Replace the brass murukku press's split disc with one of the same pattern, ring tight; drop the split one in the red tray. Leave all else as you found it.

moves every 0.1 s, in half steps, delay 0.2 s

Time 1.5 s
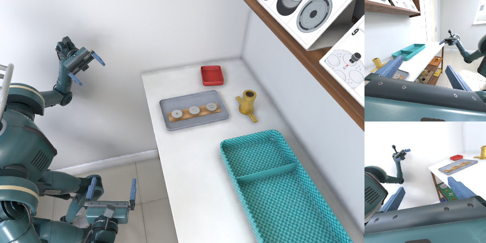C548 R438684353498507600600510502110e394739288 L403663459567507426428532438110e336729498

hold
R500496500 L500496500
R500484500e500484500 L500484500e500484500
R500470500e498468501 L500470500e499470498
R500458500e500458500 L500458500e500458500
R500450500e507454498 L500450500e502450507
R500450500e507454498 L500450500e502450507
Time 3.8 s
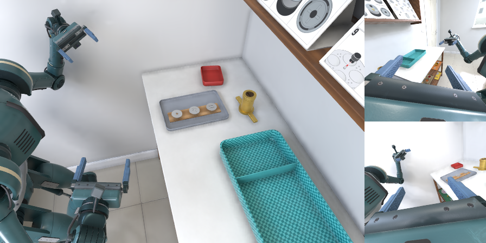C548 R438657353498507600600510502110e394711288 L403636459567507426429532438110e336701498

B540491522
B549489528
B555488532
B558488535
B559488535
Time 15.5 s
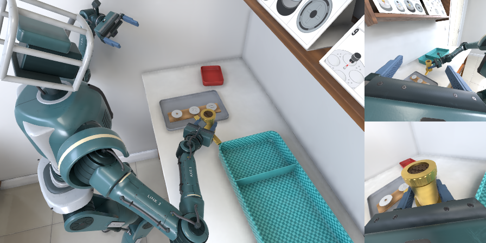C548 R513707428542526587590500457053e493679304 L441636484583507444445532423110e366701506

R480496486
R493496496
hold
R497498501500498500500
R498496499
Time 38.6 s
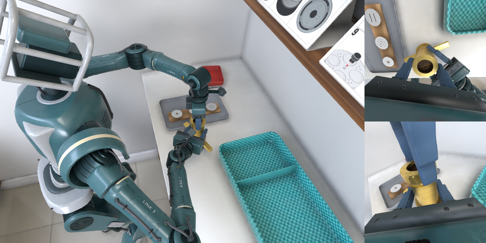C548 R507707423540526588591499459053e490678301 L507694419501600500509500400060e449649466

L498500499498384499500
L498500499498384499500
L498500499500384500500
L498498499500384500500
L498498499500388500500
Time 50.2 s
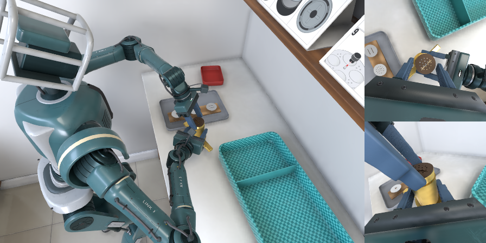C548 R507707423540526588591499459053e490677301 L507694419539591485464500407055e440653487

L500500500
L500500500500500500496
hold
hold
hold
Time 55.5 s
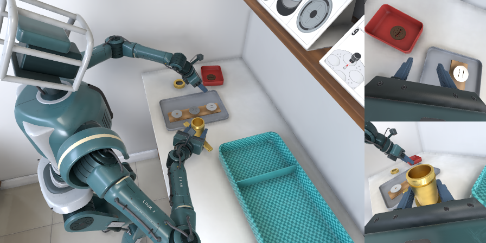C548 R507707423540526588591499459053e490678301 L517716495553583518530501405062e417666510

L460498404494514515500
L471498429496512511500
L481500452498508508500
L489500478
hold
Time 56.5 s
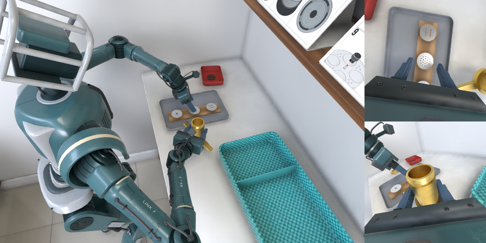C548 R507707423540526588591499459053e490678301 L504715465542591506515500401062e422664507

L508536498
L504530497
L501516498
hold
hold
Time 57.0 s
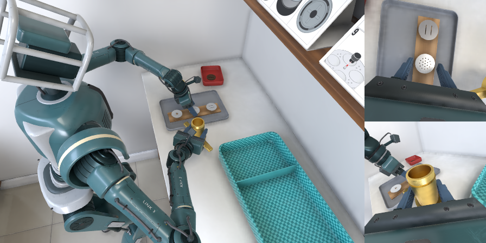C548 R507707423540526588591499459053e490678301 L506723464541591506515500401062e423668505

L500500500500500500496
hold
L498500499500500500496
hold
L499500502500500500496
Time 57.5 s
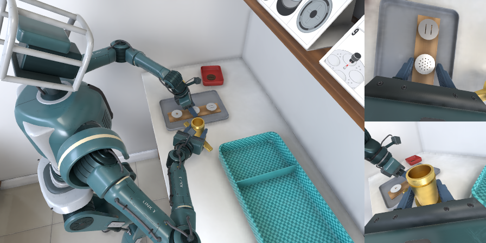C548 R507707423540526588591499459053e490678301 L506724464542591506515500401058e423668505

hold
L500498500500500500496
L498498499
hold
L500500500500500500496
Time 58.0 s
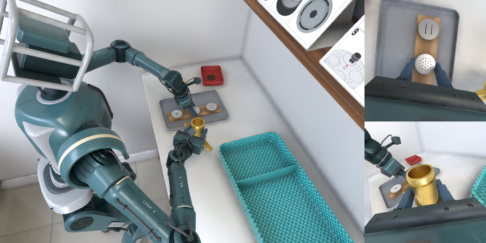C548 R507707423540526588591499459053e490678301 L506724464541591506515500401049e423668505

hold
hold
L498498499
L498496499
L499480497
L498460492500502500500
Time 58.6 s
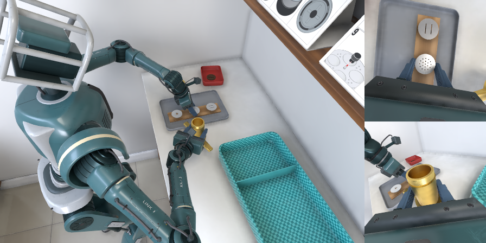C548 R507707423540526588591499459053e490678301 L506724464541591506515500401049e423668505

L494440474500510500500
L492426454500516500500
L491416435502522501500
L489408422502526501500
L487406417500528500500
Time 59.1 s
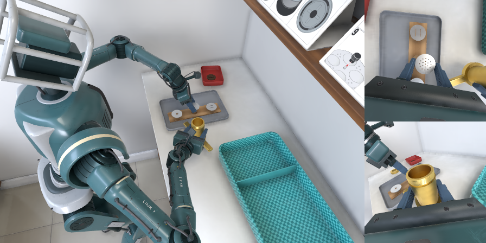C548 R507707423540526588591499459053e490678301 L505709457542591502506500400049e424663505

L485410416500528500500
L486422419500528500500e530452467
L487438421500528500500
L488472431500526500500
L491508447500522500500
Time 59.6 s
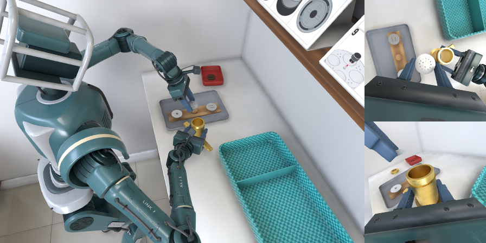C548 R507707423540526588591499459053e490678301 L501685434541591492479501402049e433650497

L496526463498516499500
L497528477498510499500
L497516489
hold
hold
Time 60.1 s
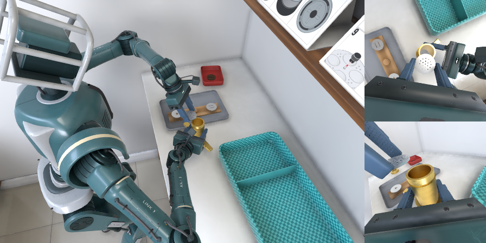C548 R507707423540526588591499459053e490678301 L500688422539591485464500407049e437650492

hold
L517502494
L535506487
L536510486
L526514491
L512516495
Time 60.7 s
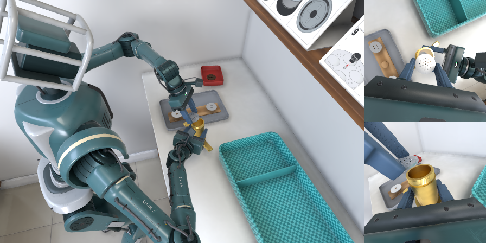C548 R507707423540526588591499459053e490678301 L504689421539591485464500407049e439651489

L504516497
L500510500
hold
hold
L500500500500502500513
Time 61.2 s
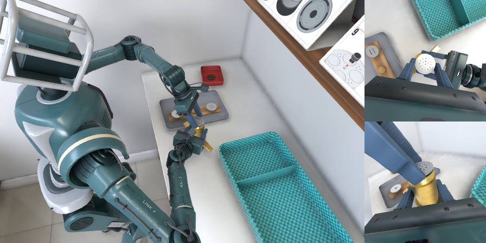C548 R507707423540526588591500459053e490678301 L508693419539591485464500407049e441653487

hold
hold
hold
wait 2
L497482505499498502500
L496466516499496502500
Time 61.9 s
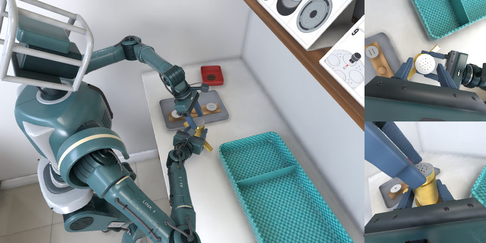C548 R507707423540526588591499459053e490678301 L508693419539591485463500407062e441653487

L493464533498488503500
L488472553496478507514
L484494581491460511500
L480520606488446516500
L476536615487440518500
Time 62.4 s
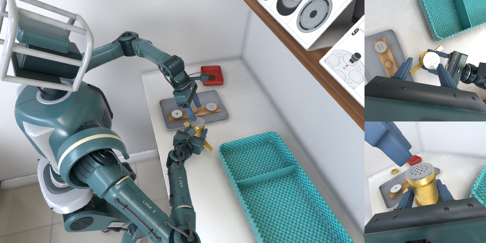C548 R507707423540526588591499459053e490678301 L506686427538592487473497404068e438649491

L476540615489438519500
L475542617489436519500
L474540619490436517500
L474540616493438517500
L475540617493438517500
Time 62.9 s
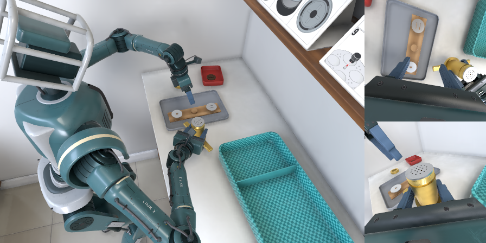C548 R507707423540526588591500459053e490678301 L500695458527596494531486406076e425655505

L476540615493436517500
L475538617494436515500
L475538614496438516500
L476538613496438516500
L479538598498442512500
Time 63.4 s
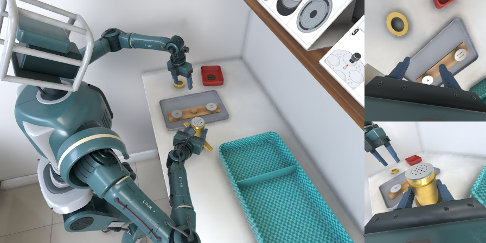C548 R507707423540526588591499459053e490678301 L493706491513599499581489442076e414659512

L484538578500452512500
L489534551500466509500
L493530528500476504500
L496516511501488503500
L499504502
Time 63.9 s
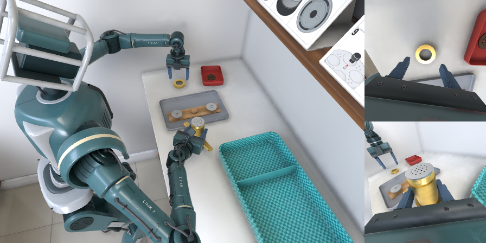C548 R507707423540526588591499459053e490678301 L487717515501600499599499488076e412662513

hold
hold
L502516501
L503534502
L502540501
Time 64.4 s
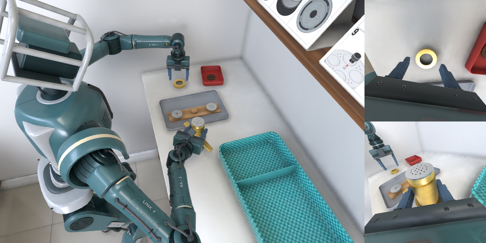C548 R507707423540526588591499459053e490678301 L487719516499600499600501494076e412663513

L501534498
L501520498
L500506500
hold
L498498499501500498460
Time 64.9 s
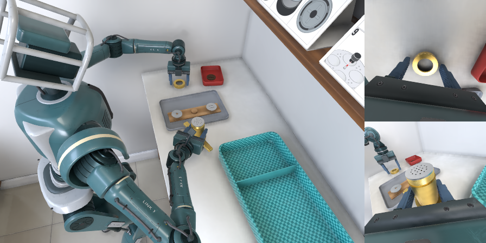C548 R507707423540526588591499459053e490678301 L488728516499600499600501493076e413667512

L500498500500500500460
L500500500500500500460
L500500500500500500460
L498500499500500500460
L498500499500500500490
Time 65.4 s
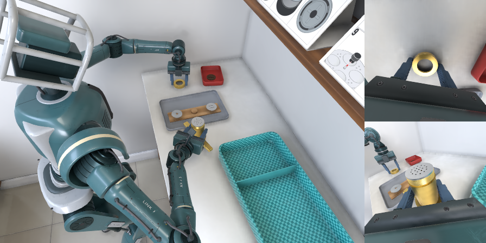C548 R507707423540526588591499459053e490678301 L488728516500600500600500493060e413667512

L497500501500500500490
L499500502500500500490
hold
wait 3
L500482496
L501464487
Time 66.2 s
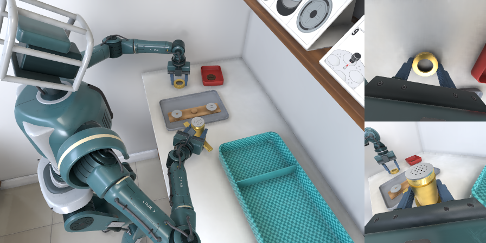C548 R507707423540526588591499459053e490678301 L488728517500600500600500493059e413667512

L506452460500498500500
L513450432500494500500
L519448410500494500500
L520448394500494500500
L520448387500492500500
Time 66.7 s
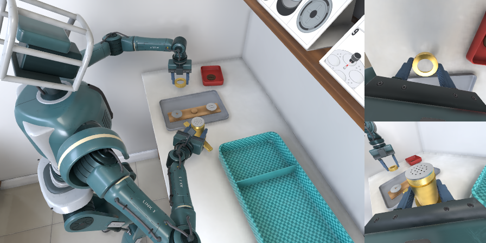C548 R507707423540526588591499459053e490678301 L490717506500600500600500496059e414663512

L521448390500492500500e542474471
L521448390500492500500
L521448390500492500500
L522448388500494500500
L522448388500494500500
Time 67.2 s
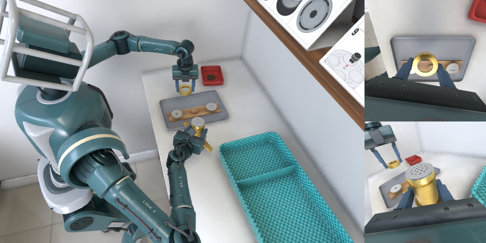C548 R507707423540526588591499459053e490678301 L496703475500600500600500504059e426657504

L521448390500492500500
L521450390498492499500
L522448388498492499500
L521450390500492500500e537450418
L520460392501492498500e534452411
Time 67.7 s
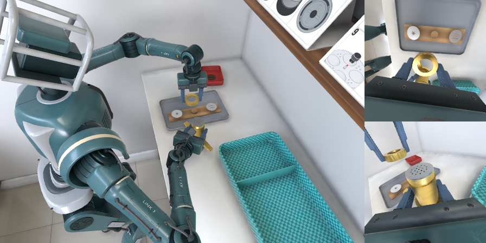C548 R507707423540526588591499459053e490678301 L503689444500600500599500511059e441650487

L519472396501494498500e524472413
L516498415498494499500
L512524438498494499500
L508534461
L506530478501498498500
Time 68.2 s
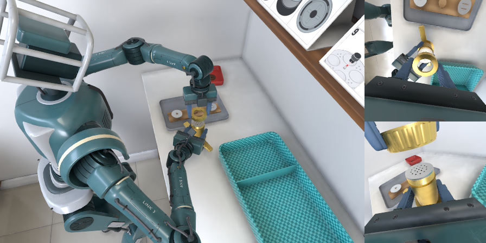C548 R507707423540526588591500459053e490678301 L508683417500600500598500518059e449641463

L501516489
hold
hold
hold
L498500508500488500500
L496500516500474500500
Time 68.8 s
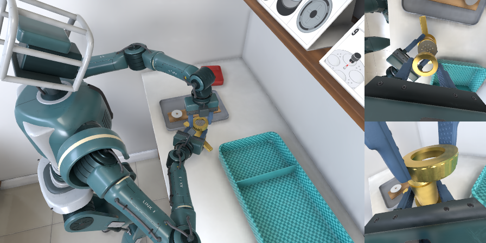C548 R507707423540526588591499459053e490678301 L509688412500600500598500519059e451644458

L492500526498462499500
L492500530498456499500
L493504524499462502500
L494508515499476502500
L496512507500488500500
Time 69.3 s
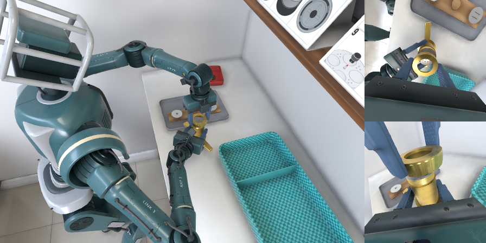C548 R507707423540526588591499459053e490678301 L508688417501600500589500545059e450644464

L498516503
L500518500
L500516500
hold
L498502499500498500500
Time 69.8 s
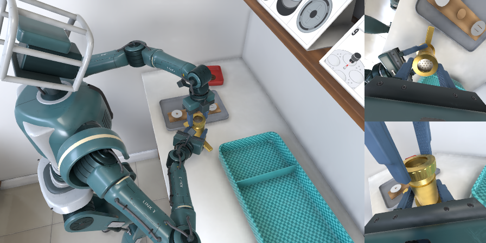C548 R507707423540526588591499459053e490678301 L507692419500600499583500555059e449646466

hold
hold
L498500499500528500500
L498500499500558500500
L498502499500586500500
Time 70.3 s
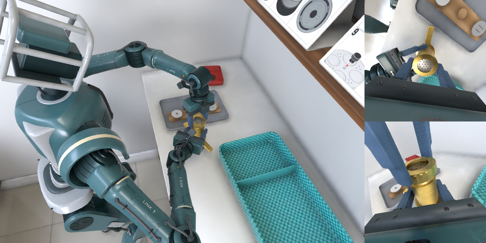C548 R507707423539526588591500459053e490678301 L507693419500600500583500556059e449647466

L498502499499606502500
L498502499499614502500
L498502499500616500500
L498502499500618500500
L498500499500618500500
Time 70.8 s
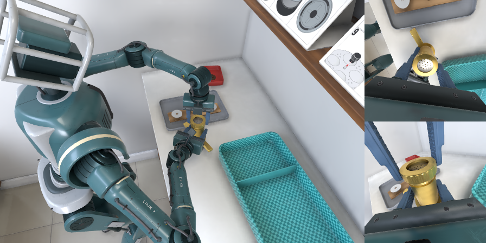C548 R507707423540526588591500459053e490678301 L507693419500600500597500476059e449647466

L498500499500618500500
L498502499500616500500
L498502499499616502500
L498502499499618502500
L498502499499616502500
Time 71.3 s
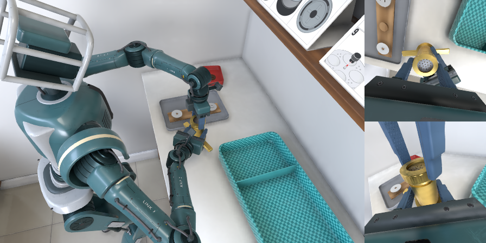C548 R507707423540526588591499459053e490678301 L507693419500600500521500402059e449647466

L498500499497618501500
L498500499497618501500
L498500499499616502500
L498502499499616502500
L498502499499618502500
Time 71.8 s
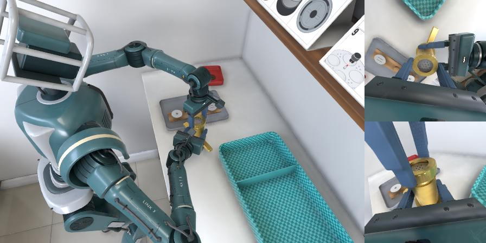C548 R507707423539526588591500459053e490677301 L507693419501600500421501439059e449647467

L498502499501618503500
L498500499501616503500
L498500499501614503500
L498502499501616503500
L498502499501616503500
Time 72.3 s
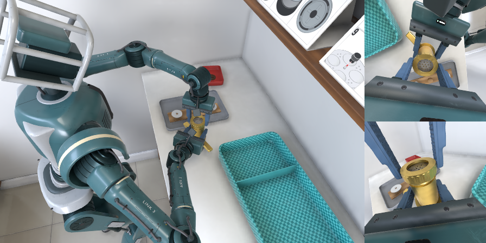C548 R507707423539526588591500459053e490678301 L507693419501600500410501544059e449647467

L498502499501616503500
L498502499500616500500
L498502499500612500500
L498500499500588500500
L498502499500562500510
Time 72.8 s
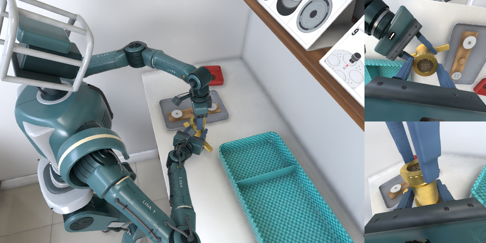C548 R507707423540526588591499459053e490678301 L507694419500600499511501599059e449647466

L498502499500534500509
hold
hold
L500498500500494500500
L500498500500472500500
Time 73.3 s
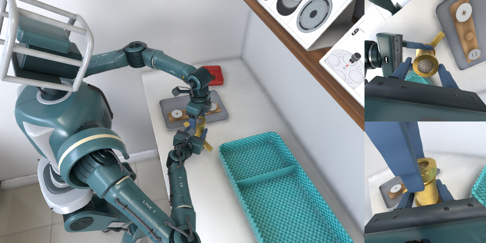C548 R507707423540526588591499459053e490678301 L507694419500600500549500587068e449647466

L500498500500444500500
L498500499500416500500
L498500499501396498500e499504502
L499498502501384498500
L499498502500384500500
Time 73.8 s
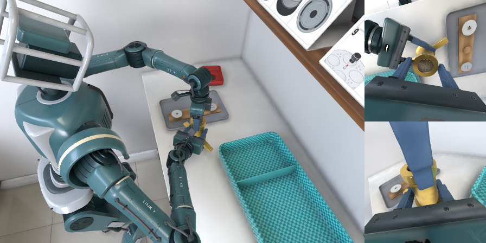C548 R507707423540526588591499459053e490678301 L507694419500600500511500599068e449647466

L500500500500382500500
L498500499500384500500
L498498499498386499500
L500498500499384497500
L500500500501384498500e499506502
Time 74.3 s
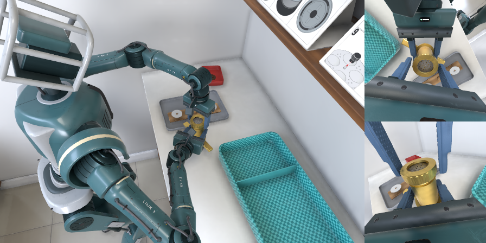C548 R507707423540526588591499459053e490678301 L507694419499600500415500553068e449647466

L498500499500384500500
L498500499500384500500
L499500502500384500500
L498498499500384500500
L498498499500384500500
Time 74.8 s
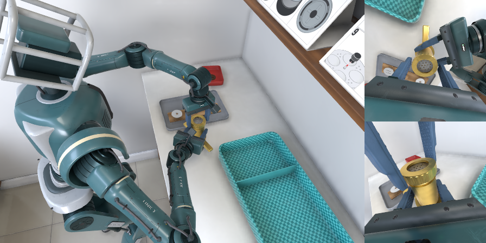C548 R507707423540526588591499459053e490677301 L507694419500600500415500448068e449648466

L500500500501384498500
L500500500501384498500
L498498499500384500500
L498498499500384500500
L500500500500384500500
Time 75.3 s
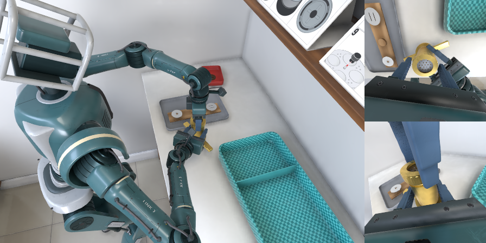C548 R507707423540526588591499459053e490677301 L507694419500600500509500400068e449647466

L500500500501384498500
L497500501501382498500
L497500501500384500500
L500500500498384499500e499504502
L500498500500388500500
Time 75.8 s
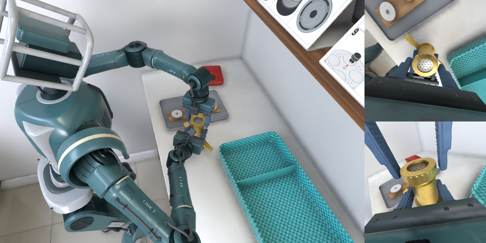C548 R507707423540526588591499459053e490677301 L507694419500600500593500464068e449647466

L500498500500410500500
L498498499500438500460
L498500499500468500460
L500500500500490500460
L498500499500500500490
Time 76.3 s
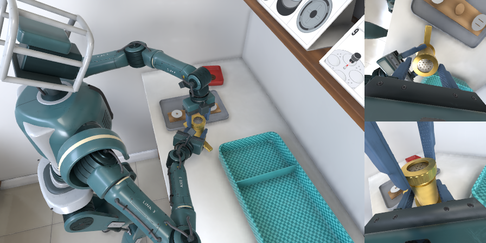C548 R507707423540526588591499459053e490678301 L507694419500600500586500551065e449647466

L498500499500500500490
L498500499500500500490
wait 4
L498498499500528500500
L498500499500560500500
L498500499500586500500
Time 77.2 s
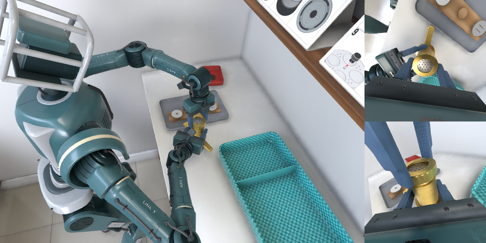C548 R507707423540526588591499459053e490678301 L507694419500600500585500553059e449647466

L498500499500604500500
L498500499500614500500
L498500499499616502500
L500498500499616502500
L498498499499616502500
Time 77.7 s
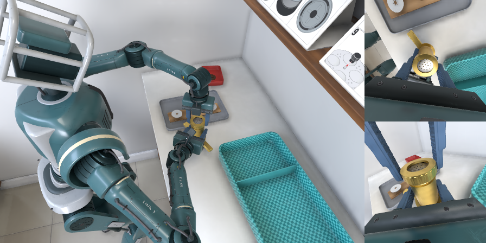C548 R507707423540526588591499459053e490678301 L507694419500600500589500454059e449647466

L498500499500616500500
L498500499499616502500
L500500500499616502500
L498500499499616502500
L498498499499616502500
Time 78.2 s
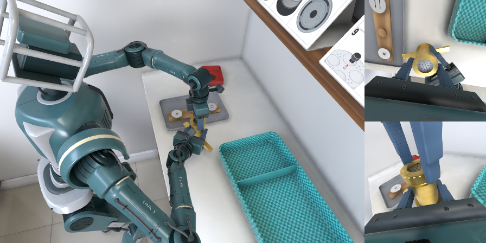C548 R507707423540526588591500459053e490678301 L507694419500600500509500400059e449647466

L498498499499616502500
L498498499497616501500
L498500499499618502500
L498500499499616502500
L498500499499614502500
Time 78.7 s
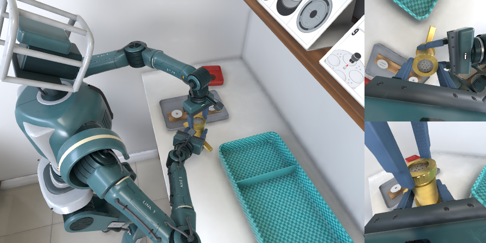C548 R507707423539526588591500459053e490678300 L507694419501600500414501449059e449647466

L498498499499618502500
L498498499501618503500
L498498499501616503500
L497500498501614503500
R500496500501500498500 L498500499501616503500
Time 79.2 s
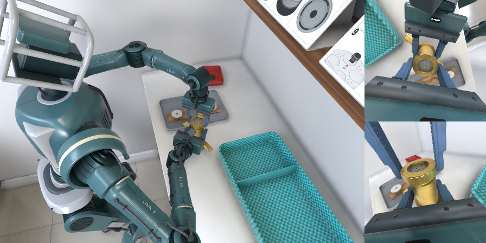C548 R507707423539526588591500459053e490678300 L507694419501600500416501554059e449647467

R500496500 L498500499501616503500
L498500499501616503500
L497500501501612503500
L497498501501590503500
L497498501502562501510
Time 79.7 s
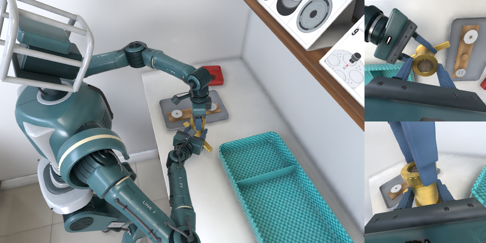C548 R507707423539525588591500459053e490678300 L507694419501600500521500598059e449647467

L498500499500532500509
hold
hold
L497498501502494501500
L497498501502472501500
